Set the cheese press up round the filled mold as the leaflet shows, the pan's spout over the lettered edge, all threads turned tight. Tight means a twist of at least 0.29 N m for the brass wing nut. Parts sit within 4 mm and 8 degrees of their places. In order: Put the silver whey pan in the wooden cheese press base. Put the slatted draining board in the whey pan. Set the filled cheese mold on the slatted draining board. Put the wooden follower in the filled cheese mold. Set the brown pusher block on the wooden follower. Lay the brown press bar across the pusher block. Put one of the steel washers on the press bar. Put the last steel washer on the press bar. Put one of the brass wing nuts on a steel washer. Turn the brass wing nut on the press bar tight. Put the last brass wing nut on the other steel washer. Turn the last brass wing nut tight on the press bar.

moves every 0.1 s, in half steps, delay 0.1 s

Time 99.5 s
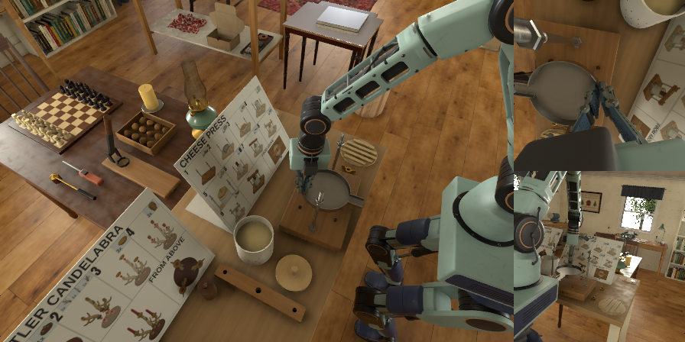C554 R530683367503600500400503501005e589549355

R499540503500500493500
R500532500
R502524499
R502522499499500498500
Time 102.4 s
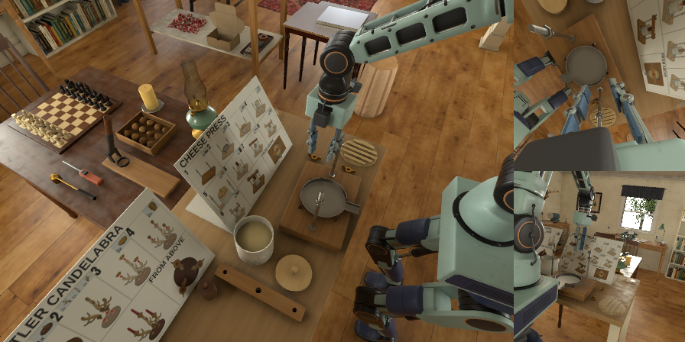C554 R543649379502600498423503564049e612537345

R555482555500536500500
R559488558502536499518
R564496562502536499500
R566504563500536500518
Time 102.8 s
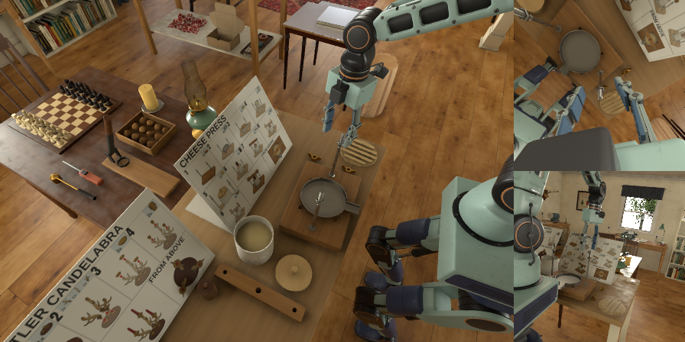C554 R556645391501600498444502583072e618536344

R565512561499536498500
R560518560502536499515
R556524557502536499500
R552530550502536499511
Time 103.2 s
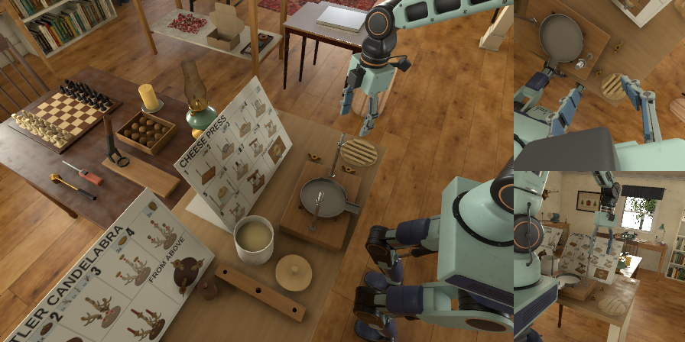C554 R572649406500600497472503596094e619536347

R547540546502536499500
R543546539502536499508
R539552537502536499500
R534556533502536499505
